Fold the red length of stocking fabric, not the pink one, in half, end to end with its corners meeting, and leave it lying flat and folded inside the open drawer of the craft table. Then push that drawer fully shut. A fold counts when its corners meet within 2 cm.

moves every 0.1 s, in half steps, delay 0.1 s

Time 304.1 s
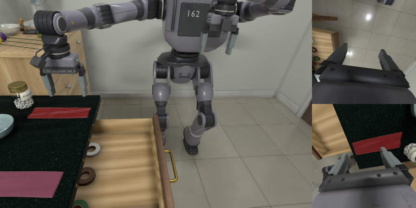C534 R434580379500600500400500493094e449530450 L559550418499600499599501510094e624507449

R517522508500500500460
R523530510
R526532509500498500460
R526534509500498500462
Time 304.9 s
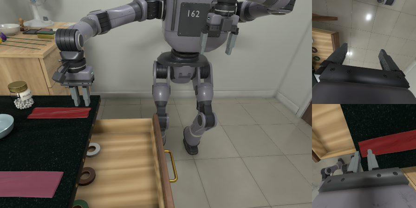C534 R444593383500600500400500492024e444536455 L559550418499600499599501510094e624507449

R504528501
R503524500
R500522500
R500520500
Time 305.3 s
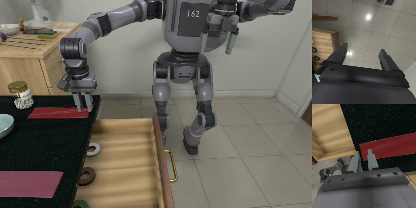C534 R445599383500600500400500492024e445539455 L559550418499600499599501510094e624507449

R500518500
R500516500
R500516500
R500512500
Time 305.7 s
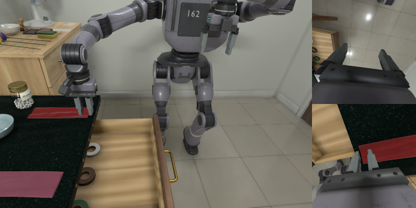C534 R445603383500600500400500492024e445540455 L559550418499600499599501510094e624507449

hold
hold
R500506500501500498493
R500504500
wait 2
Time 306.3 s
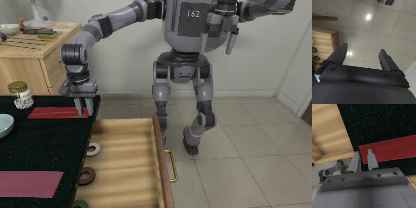C534 R445603383500600500400500492024e446540455 L559551418499600499599501510094e624507449

hold
R500504500500500500493
hold
R502504501500500500497
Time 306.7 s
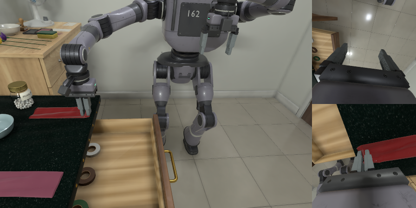C534 R444603383500600500400500492010e446540455 L559550418499600499599501510094e624507449

hold
R500504500501500498497
hold
hold
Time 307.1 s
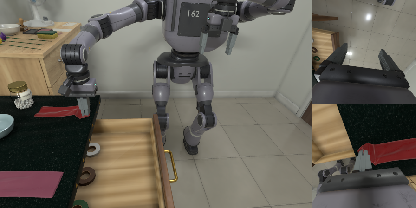C534 R444603383500600500400500492002e446540455 L559550418499600499599501510094e624507449

hold
hold
R502482501500500500504
R504456501
R507428500
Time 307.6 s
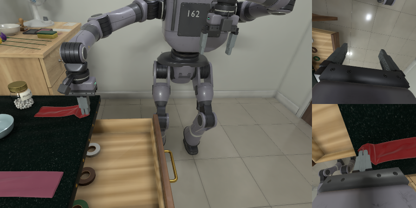C534 R445600383500600500400500492002e445540455 L559551418499600499599501510094e624507449

R513410502
R520402503
R526402502
R540408500500498500500
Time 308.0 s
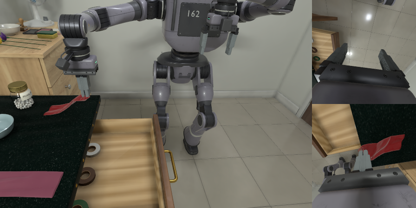C534 R448580383500600500400500492002e443533455 L559550418499600499599501510094e624507449

R560418498
R576432495501498498500
R586448493501498498500
R593464493
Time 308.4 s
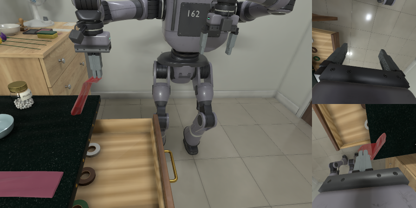C534 R462563382500600500400500491002e447527452 L559550418499600499599501510094e624507449

R601478496500498500500
R604490496e539486475 Le500498500
R605500497e541484476
R602504498e546488472
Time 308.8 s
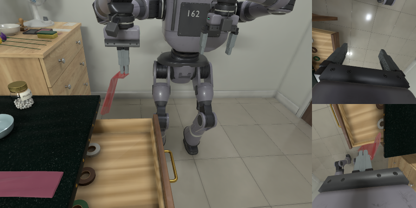C534 R484559381500600500400500490002e455524446 L559550418499600499599501510094e624507449

R602504498e553496473
R604506499e558500474
R603508500502500501500e567504475
R599512502
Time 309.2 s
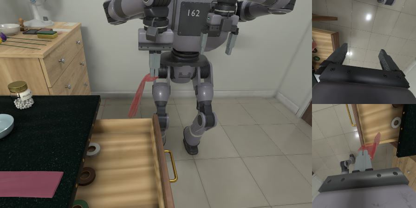C534 R510560380500600500401500490002e470523438 L559550418499600499599501510094e624507449

R592518505
R571516506
R546514505
R523508503
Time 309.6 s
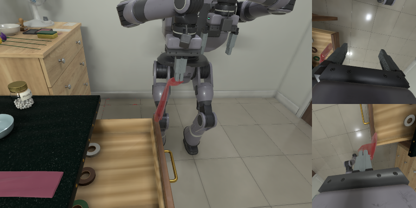C534 R526564381500600500401500490002e481524436 L559550418499600499599501510094e624507449

hold
hold
hold
hold
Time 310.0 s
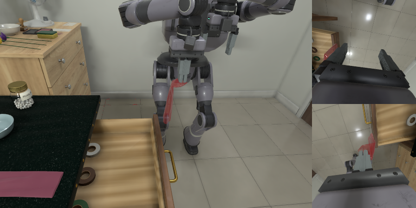C534 R527564381500600500401500490002e481524435 L559550418499600499599501510094e624507449

hold
hold
hold
hold
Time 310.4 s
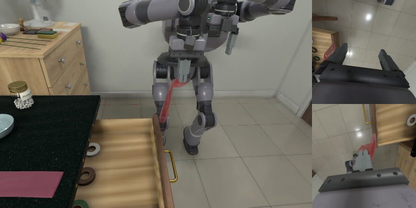C534 R527564381500600500401500490002e481524435 L559550418499600499599501510094e624507449

hold
hold
hold
R501522496
R500546493
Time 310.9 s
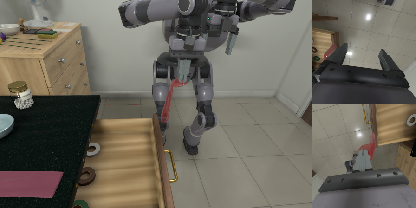C534 R527565381500600500401500490002e481525435 L559550418499600499599501510094e624507449

R496566489
R487572488
R461562485
R434548488
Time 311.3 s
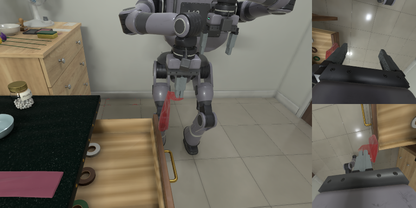C534 R525578379500600500401500489002e481530436 L559550418499600499599501510094e624507449

R417536490
R414528490
R414528490
R416532491
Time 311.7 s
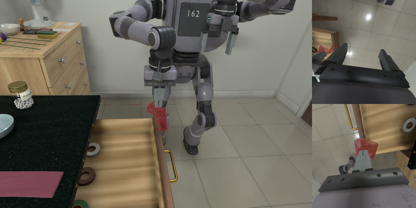C534 R505587376500600500401500490002e469535439 L559550418499600499599501510094e624507449

R417536490
R418538488498502499500
R420540492
R423540492
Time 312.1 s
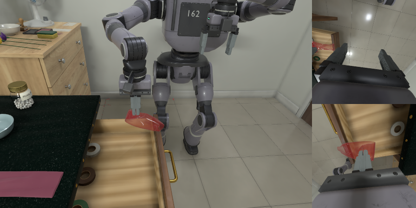C534 R488594375500600500400500490002e463537442 L559550418499600499599501510094e624507449

R429538491
R434538490
R440538492
R448540496
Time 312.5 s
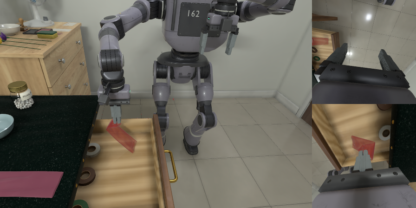C534 R471604373501600500400501490002e461540444 L559550418499600499599501510094e624507449

R456542495
R464542495
R472540497
R477532497
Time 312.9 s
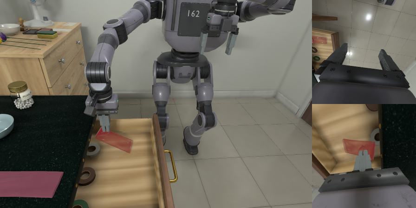C534 R463612372500600500400500490002e463543443 L559550418499600499599501510094e624507449

R487518498
hold
R500500500
hold
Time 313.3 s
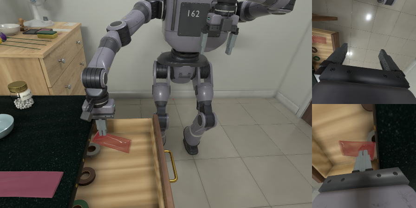C534 R461615372500600500401500490002e467544442 L559550418499600499599501510094e624507449

R500502500
R503512500
R506524499
R506528499
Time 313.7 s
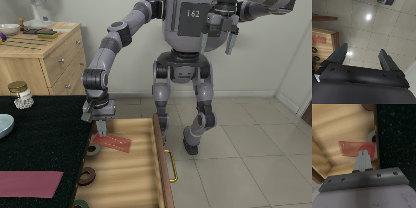C534 R462618372500600500401500490002e470545441 L559550418499600499599501510094e624507449

R504524498497500500500
R504514498
R500504500500500500500
hold
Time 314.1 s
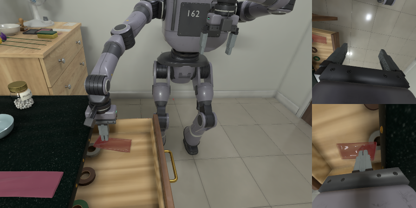C534 R462622372500600499401500490002e471547441 L559550418499600499599501510094e624507449

hold
hold
R504482498
R507464498
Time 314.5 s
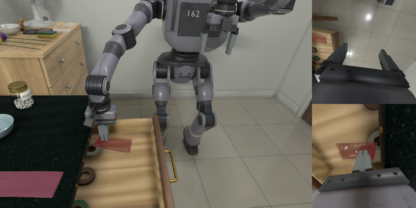C534 R463621372500600499401500490002e472547441 L559551418499600499599501510094e624507449

R508456499
R514458501
R529476502503500500500
R542496501
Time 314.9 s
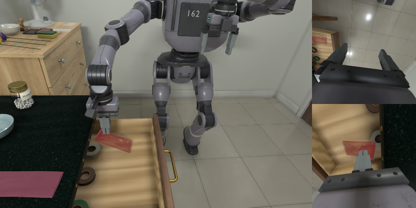C534 R465612371500600499400500490002e465543443 L559550418499600499599501510094e624507449

R547510501
R544520501
R539528502
R534532501
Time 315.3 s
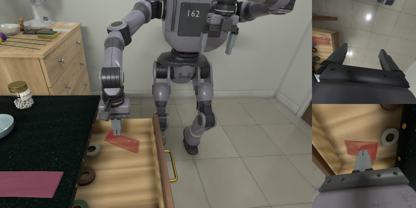C534 R475615371500600500401500490002e468544442 L559550418499600499599501510094e624507449

R529530502
R523526500
R513516500
hold
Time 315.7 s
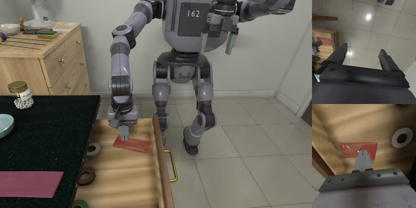C534 R481621372500600500401500490002e473548441 L559550418499600499599501510094e624507449

hold
R513502500
R527504498
R532504497
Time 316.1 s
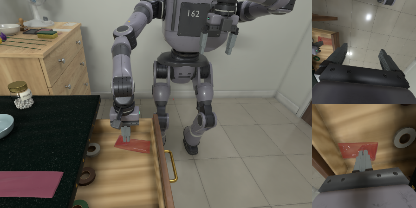C534 R484622371500600500401500490002e474548441 L559550418499600499599501510094e624507449

R530504497
R528506499
R528506499
R518502499
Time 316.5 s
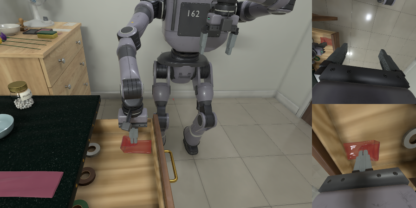C534 R490623371500600500401500490002e477548440 L559550418499600499599501510094e624507449

hold
hold
hold
R512506501
R524512501
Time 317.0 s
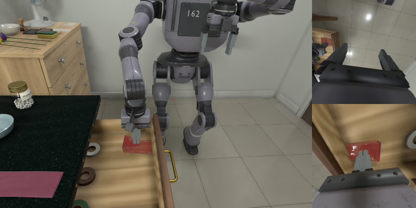C534 R491623371500600500401500490002e479549440 L559550418499600499599501510094e624507449

R527516501
R523516500
R520518500
R516518502
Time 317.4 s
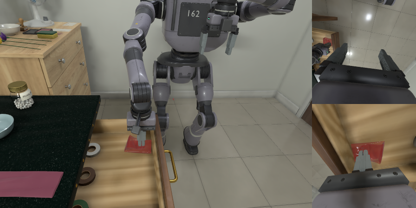C534 R497626371500600500401500490002e484550439 L559550418499600499599501510094e624507449

R512520501
R507520500
R506512499
hold
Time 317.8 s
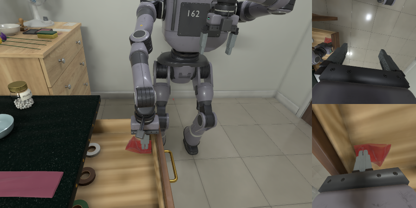C534 R499630371500600500401500490002e491551439 L559550418499600499599501510094e624507449

hold
hold
hold
R487504500
R474508498
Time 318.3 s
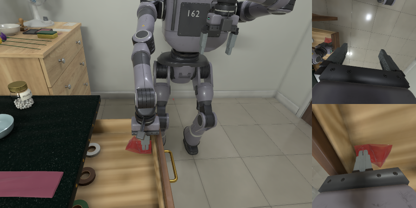C534 R500630371500600500401500490002e492551439 L559550418499600499599501510094e624507449

R466508499497500500500e481504498
R464502498e466504502
R461500498e474502501
R467500497e488500503
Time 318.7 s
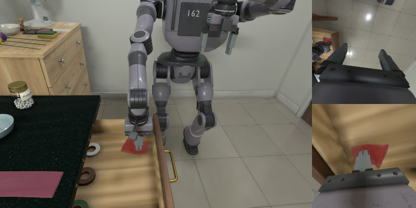C534 R493632371500600498401500490002e489552439 L559550418499600499599501510094e624507449

R477500497e495500504
Re498500503
Re502498501
Re502496501
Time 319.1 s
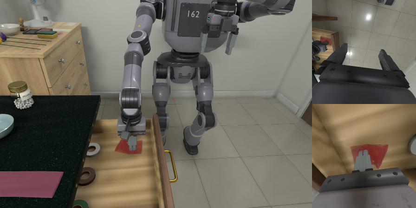C534 R488632371500600498401500490002e487552439 L559551418499600499599501510094e624507449

Re500500503
Re500500503
Re500500503
Re500500503
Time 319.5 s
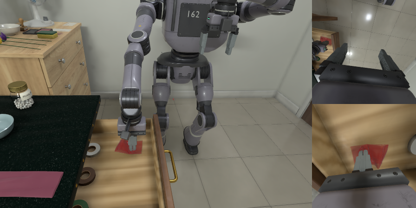C534 R488632370500600498401500490002e488552439 L559550418499600499599501510094e624507449

Re500500503
R500500500
hold
hold
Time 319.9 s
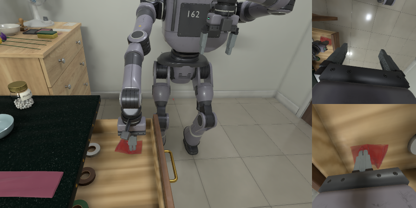C534 R488632370500600498401500490002e488552439 L559550418499600499599501510094e624507449

R507498500
R517496501
R519496502
R514498501
